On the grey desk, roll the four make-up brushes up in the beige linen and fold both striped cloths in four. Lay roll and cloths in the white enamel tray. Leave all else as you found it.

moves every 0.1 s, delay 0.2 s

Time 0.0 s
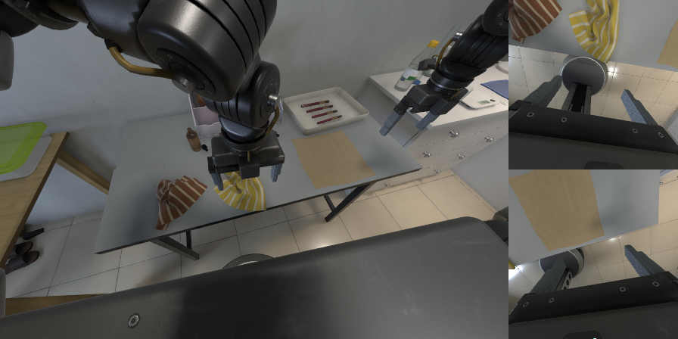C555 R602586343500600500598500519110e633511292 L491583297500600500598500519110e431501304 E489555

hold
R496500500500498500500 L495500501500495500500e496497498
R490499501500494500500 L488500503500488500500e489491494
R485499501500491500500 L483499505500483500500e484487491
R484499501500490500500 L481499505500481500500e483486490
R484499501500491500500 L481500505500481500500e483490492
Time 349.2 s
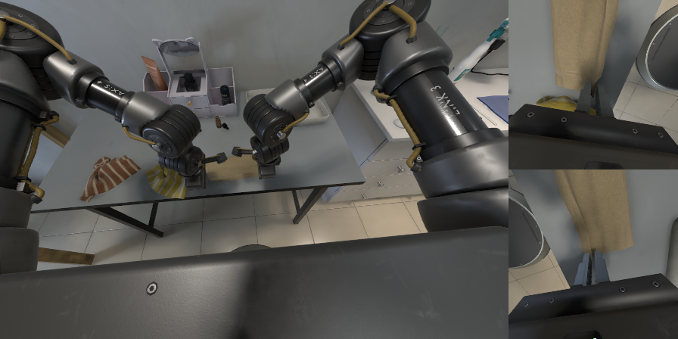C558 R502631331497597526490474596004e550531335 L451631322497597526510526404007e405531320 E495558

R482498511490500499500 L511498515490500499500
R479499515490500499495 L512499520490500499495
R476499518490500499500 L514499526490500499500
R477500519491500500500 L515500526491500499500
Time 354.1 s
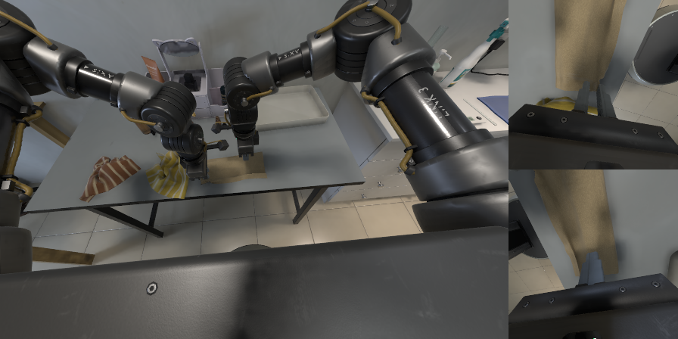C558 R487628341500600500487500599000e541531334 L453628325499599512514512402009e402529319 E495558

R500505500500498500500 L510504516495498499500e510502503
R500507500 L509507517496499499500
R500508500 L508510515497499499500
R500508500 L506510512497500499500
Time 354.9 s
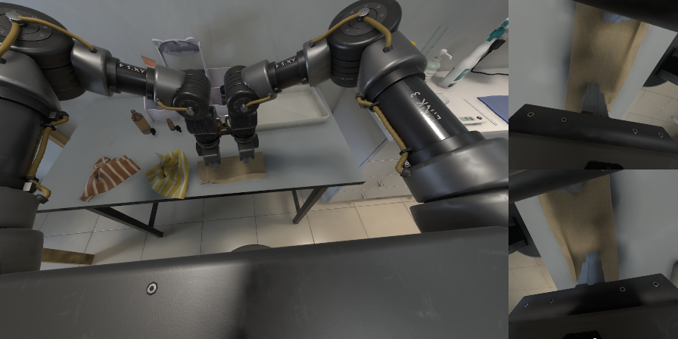C558 R487633341500600500482500598000e541535334 L460633336500600500518500402000e409533321 E495558

R500504500
hold
hold
hold
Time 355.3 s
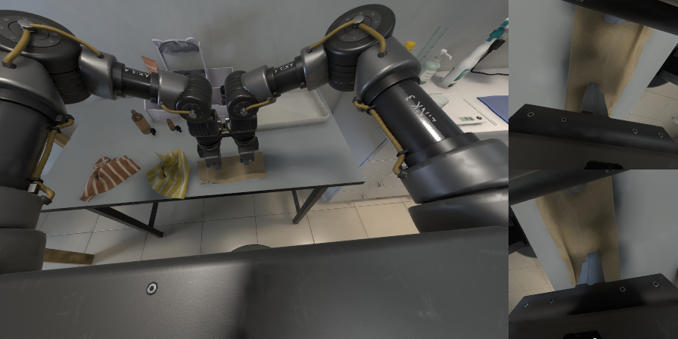C558 R487635341500600500482500598000e540537335 L460635336500600500518500402000e410535322 E495558

R500501500
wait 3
R499501503 L500502503
R499501506 L499502505
R498501508 L499502507
R499501508 L498502508
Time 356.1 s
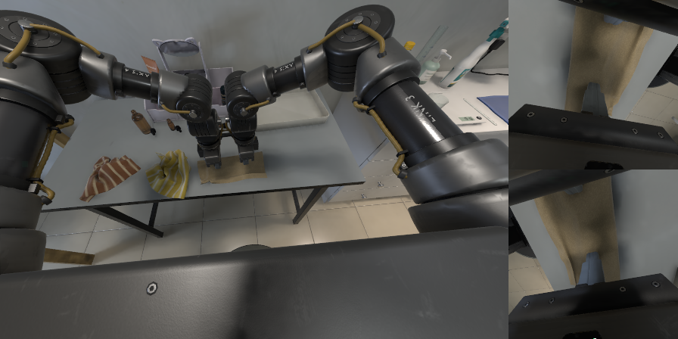C558 R486635342500600500482500598000e540537335 L460635337500600500518500402000e410535322 E495558

R499501507 L499502508
R499501507 L499502508
R498501508 L499502507
R498501508 L498502507
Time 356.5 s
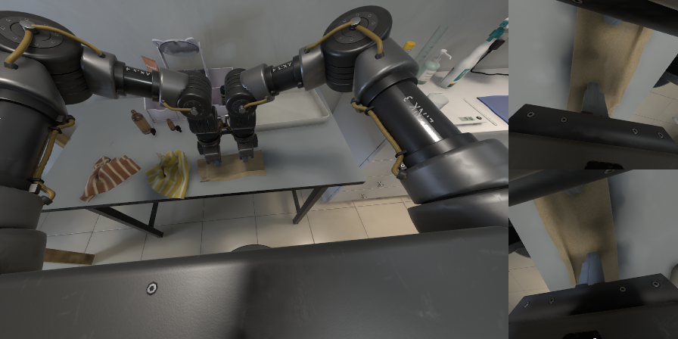C558 R486635345500600500482500598000e539537335 L460635340500600500518500402000e410535322 E495558

R498501507 L498502508
R499501507 L498502508
R499501508 L499502508
R499501508 L499502508
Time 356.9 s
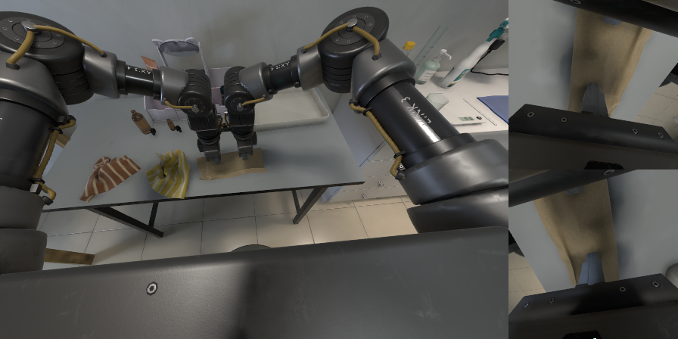C558 R485635347500600500482500598000e538537335 L459635343500600500518500402000e410536322 E495558

R499502508 L499502508
R498502507 L498502508
R498501508 L498503507
R498502508 L498503508
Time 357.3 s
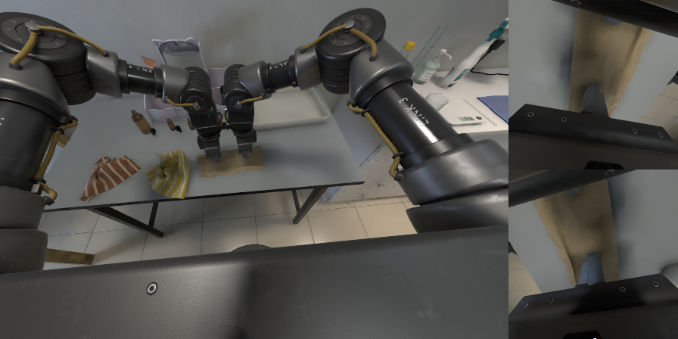C558 R485635350500600500482500598000e537538334 L459635345500600500518500402000e411536322 E495558

R499502508 L498503508
R499502508 L498503509
R499502508 L499503509
R498502508 L499503508
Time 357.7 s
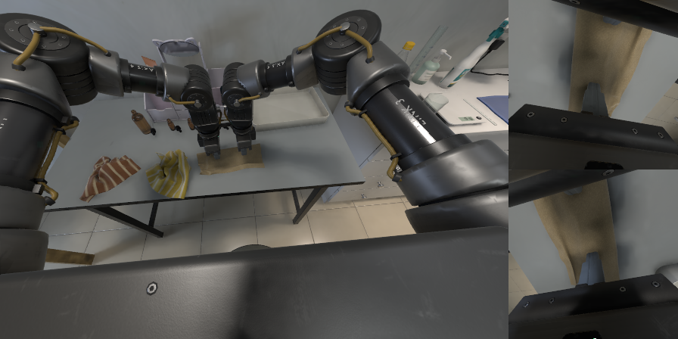C558 R484635353500600500482500598000e536538334 L458635348500600500518500402000e411536323 E495558

R498502508 L498503508
R498502508 L498503508
R498502508 L498503508
R499502508 L499503508
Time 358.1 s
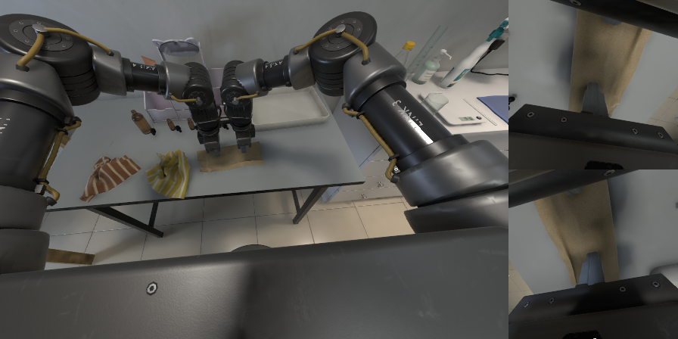C558 R484635356500600500482500598000e535539334 L458635351500600500518500402000e412536323 E495558

R499502506
hold
L500503501
hold
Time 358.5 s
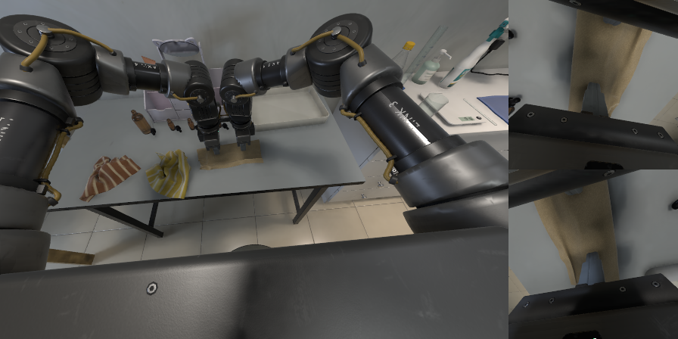C558 R483635359500600500482500598000e533539334 L457635354500600500518500402000e413537323 E495558

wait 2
R500497501e499493499 L499498501
R500492501e500491499 L499493500
R501488501e501489499 L499489500
R503488500500500500522e503493500 L498488500500500500522
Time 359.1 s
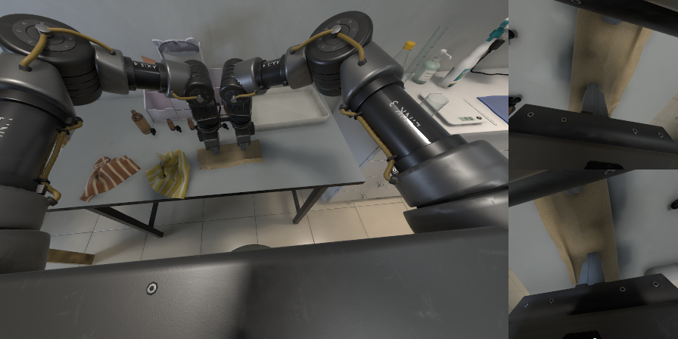C558 R483635358500600500482500598000e533539333 L457635353500600500518500402000e413536323 E495558

R506489501e504491500 L495489500
R509491503500500500540e508493501 L490492500500500500540
R514493506500500500534 L483493500500500500535e488491496
R519493509500500500540 L477493500500500500540
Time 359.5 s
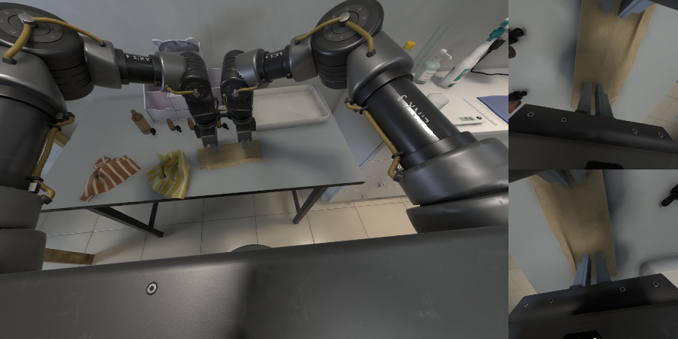C558 R485630359500600500482500598017e534535333 L456630354500600500518500402016e412533322 E495558

R525494511500500500527 L472493500500500500529
R527495511 L471495500
R519497508 L479497501
hold
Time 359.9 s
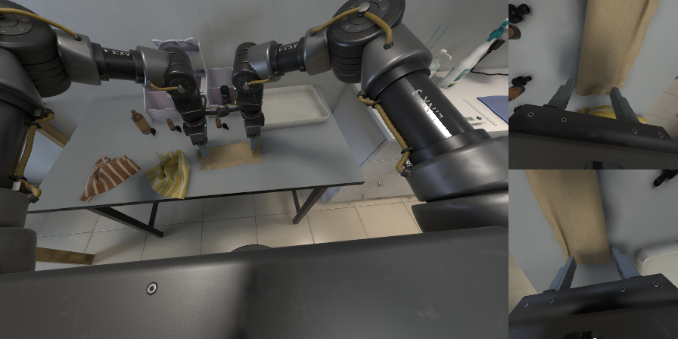C558 R493628363500600500482500598066e541532334 L446628353500600500518500402066e405530320 E495558

hold
hold
hold
R499500499 L499500498 B501500499
R499500497 L499500497 B502500498
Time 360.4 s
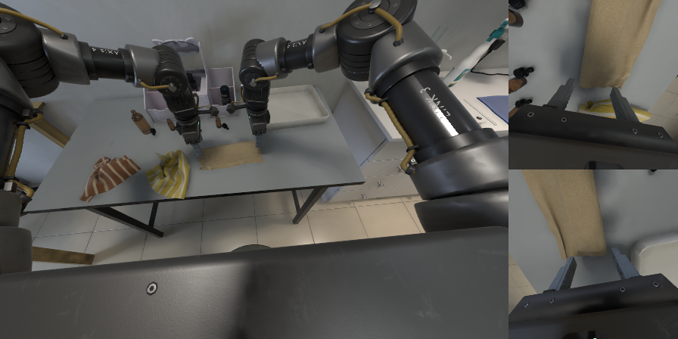C558 R496627364500600500482500598066e545531335 L442627354500600500518500402066e401530318 E495558

R499500495500499500500 L499500495 B504500497
R499500493 L499500493 B506500496
R498500492 L498500490500499500500 B509500494
R497501491 L498500489 B510500493
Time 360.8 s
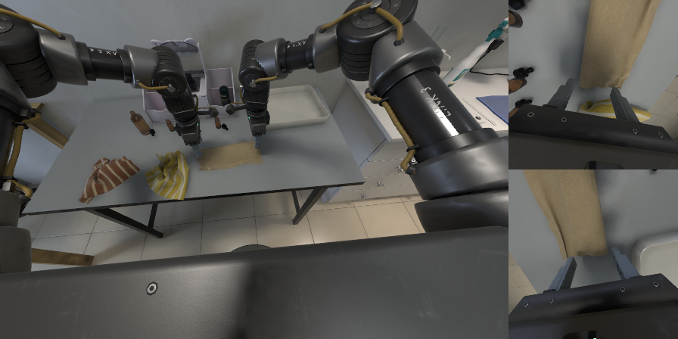C558 R496627363500600500482500598066e545531334 L442627352500600500518500402066e400530318 E495558

R496501489500499500500 L497500487500499500500 B511500492
R495500487 L496500485500499500500 B512500491
R494499485500498500500 L494500483500498500500 B514500490
R493500485500498500500 L494500482e490497495 B515500489
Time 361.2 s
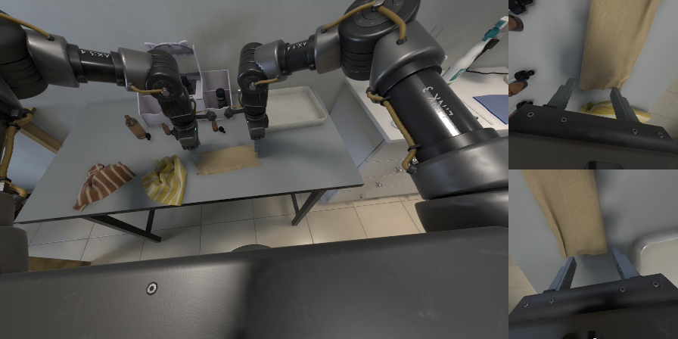C558 R495627358500600500481500598066e545531334 L441627347500600500519500402066e397529316 E495558

R493501484500498500500 L493500480499498500500e488496494 B516500489
R492500484500498500500 L493500479e488498494 B517500489
R492499482500498500500 L492500478500498500500e486499493 B518500488
R491500481500498500500 L492500478500498500500e486499493 B518500487
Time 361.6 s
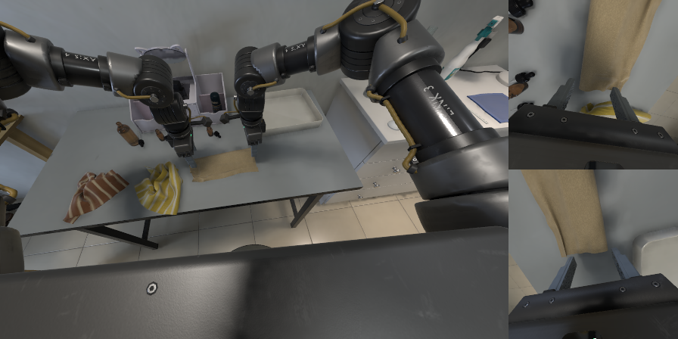C558 R492627352500600500478500598066e544531334 L438627340500600500522500402066e392528313 E495558

R491500481500498500500 L492500478500497500500e487499493 B517500487
R491500482500497500500 L493500477e486499493 B517500488
R491500482 L492500477500498500500e488499493 B517500488
R491499483499498500500 L492500478499498500500 B516500489
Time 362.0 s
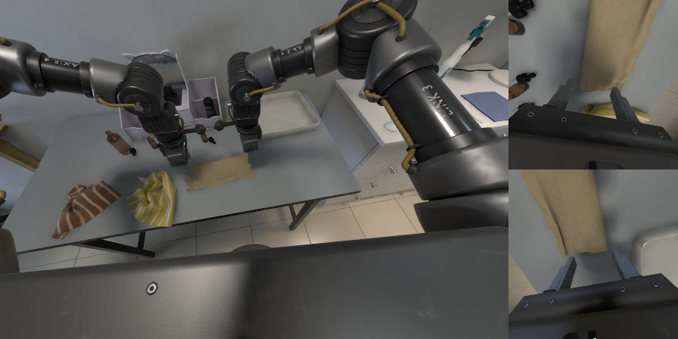C558 R488627345500600501475499597066e542530333 L435627331500600500525500403066e386528310 E495558

R491500483499498500500 L493500480499497500500 B515500489
R492500484500497500500 L493500480 B515500490
R492500485 L494499481500498500500 B514500490
R493500487500498500500 L494500483500498500500 B512500491
